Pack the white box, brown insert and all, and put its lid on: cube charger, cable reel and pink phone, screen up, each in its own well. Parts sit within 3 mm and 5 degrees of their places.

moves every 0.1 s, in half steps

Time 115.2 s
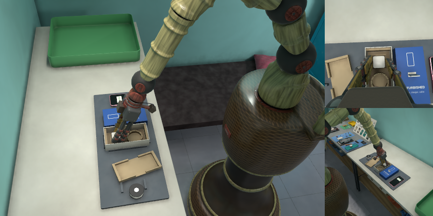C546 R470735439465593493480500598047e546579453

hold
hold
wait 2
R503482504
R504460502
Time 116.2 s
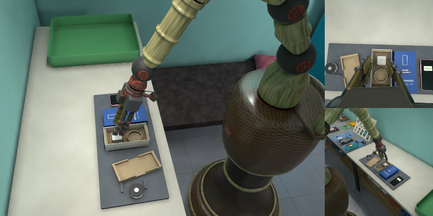C546 R472718435467594491470499595050e554568453

R524490436508458493500
R522496435508456493500
R524500436508456493500
R525500439508456493500
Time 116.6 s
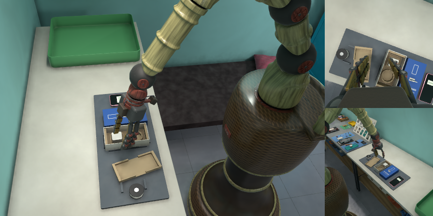C546 R477719421475596488441494580066e555568447

R527502439506456492500
R526504441506456492500
R524506440507456495500
R523508442507456495500
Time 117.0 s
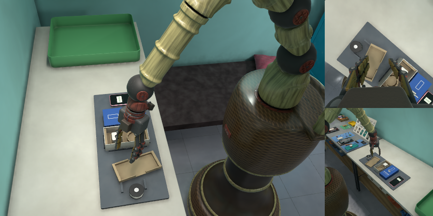C546 R482720408484598488417494556066e555570440

R523510442507456495500
R524510445508456493500
R523512447510456494500
R522514448509456496500
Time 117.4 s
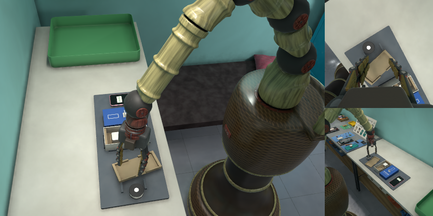C546 R487723395492599491403495525066e554574432

R522516448509456496500
R520520452507456495500
R517524457507458495500
R515524467507460495500
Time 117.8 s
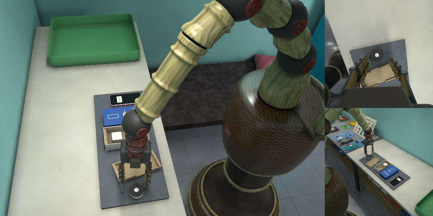C546 R491729385498600497400498493066e552580423

R511522479506468496500
R507520490505478498500
R504514497503488499500
R502508501
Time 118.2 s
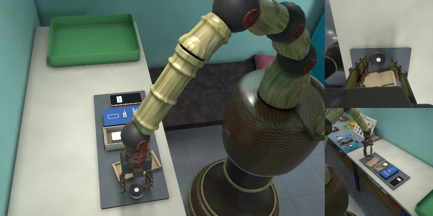C546 R492733382500600500402500478066e551584418

hold
R503498504
hold
hold
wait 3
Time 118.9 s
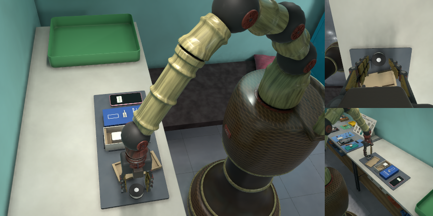C546 R492734382500600500402500478066e550585418

R502502501
R502510501
R502514501
R502514501
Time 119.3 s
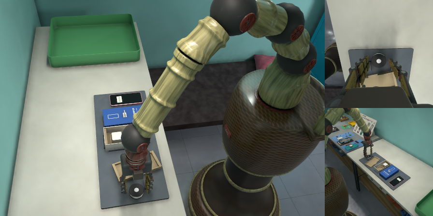C546 R492737382500600500402500478066e550586418

R502510501
hold
R501498503
R501496503499500502478
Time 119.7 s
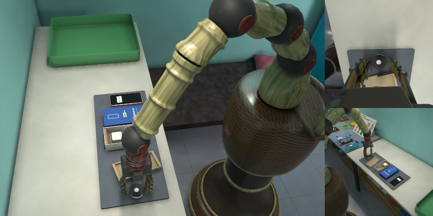C546 R492738382500600500402500478066e549587417

hold
R502496501500500500500
hold
hold
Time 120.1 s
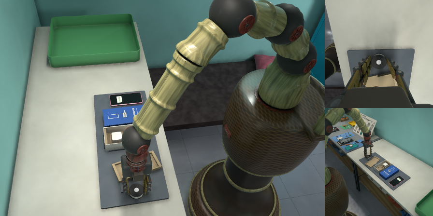C546 R492738382500600500402500478051e549587417

hold
hold
hold
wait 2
R503480504
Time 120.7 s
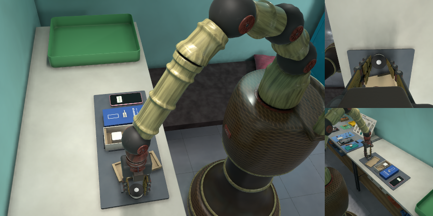C546 R492738382500600500402500478050e549587417

R502462510
R498444539
R495440576
R492450604
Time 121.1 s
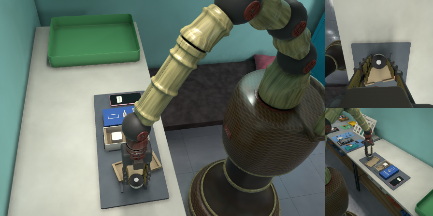C546 R491728390499600500402499478050e552579424

R491464614501502498500
R491476619
R491482619
R491490622
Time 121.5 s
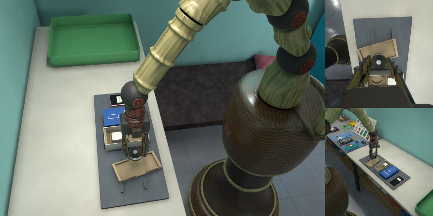C546 R489723412500600499402500479050e552573438

R491496622502502501500
R491506614
R491516601
R496530565
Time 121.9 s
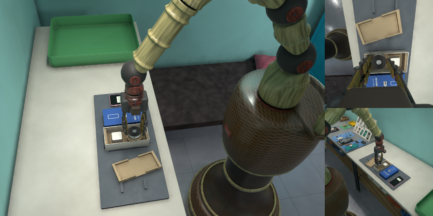C546 R487724437500600499402500480050e550572451

R499540529
R501532507
R502516501
R502502501
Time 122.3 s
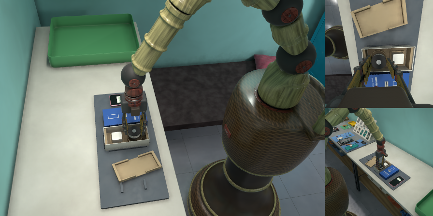C546 R486731443500600500402500480050e546576452

hold
hold
hold
hold
hold
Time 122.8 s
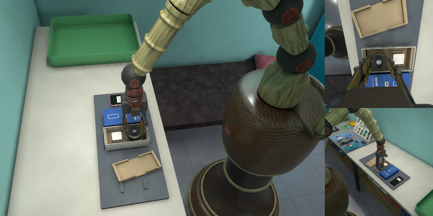C546 R486732443500600500402500480050e546577452

hold
R502496501
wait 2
R502500501
R502502501
R503508499
R503512499
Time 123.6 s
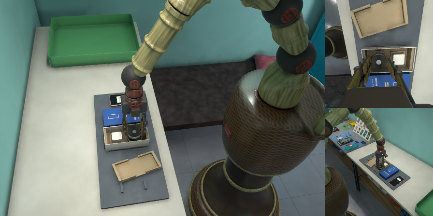C546 R486733443500600500402500480050e546577452

R503514499
R502512501
R502510501
R502506501
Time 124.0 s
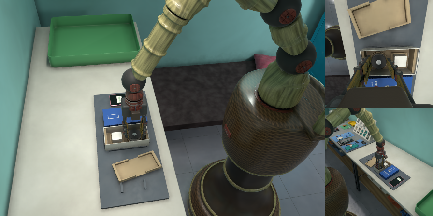C546 R486736442500600500402500480050e544580452

R502502501
R502500501500500500510
R501498503500500500505
hold
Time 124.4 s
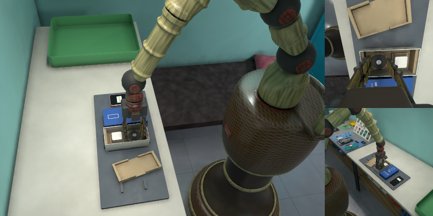C546 R486737442500600500402500480051e543580452

hold
hold
hold
hold
R502482501
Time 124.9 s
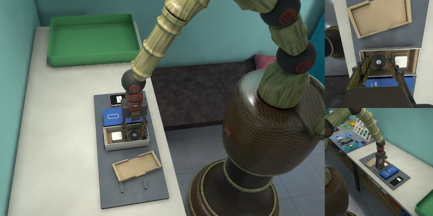C546 R486737443500600500402500480055e543580452

R500460500
R501430498500502500500
R501416494500506500539
R499438475498522499500
